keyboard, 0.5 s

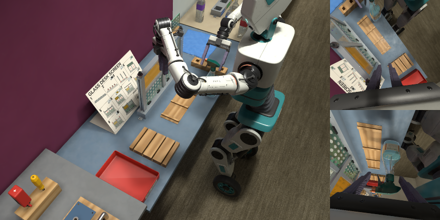R 262 1160 1300, -34 71 -62, 87 0 -49, 104. L -14 988 1080, 0 100 0, 51 0 -86, 26. Base. Camera 2108, -1 77 64, 100 1 0

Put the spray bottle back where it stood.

R> d7 r57 w4 q12
